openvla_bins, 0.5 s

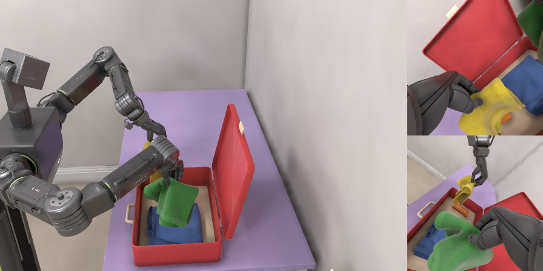R -113 146 1339, 0 86 51, 12 -50 86, 4, tips 13 34 103, 13 51 106, 3 50 106, -11 44 103, -24 44 92. L -173 44 1572, -1 86 51, -100 2 -5, 2, tips 15 -34 104, 19 -50 106, 3 -48 106, -11 -41 102, -23 -42 92. Base. Camera 1097, 0 -86 -51

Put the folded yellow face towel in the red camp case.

128 128 128 128 128 128 0 128 128 128 128 128 128 128 128 128 128 128 128 128 128 128 128 151 134 127 123 129 0 128 128 128 128 128 128 128 128 128 128 128 128 128 128 128 128 128 128
